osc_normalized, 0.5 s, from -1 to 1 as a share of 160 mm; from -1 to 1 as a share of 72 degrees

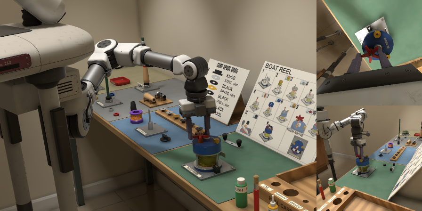R 613 -167 132, 0 0 -100, 88 -47 0, 47. Camera -443 -1269 744, 60 74 -31, 76 -65 -8

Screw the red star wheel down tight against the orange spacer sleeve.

[0.021, 0.011, -0.001, 0.000, 0.001, -0.804, 0.33]
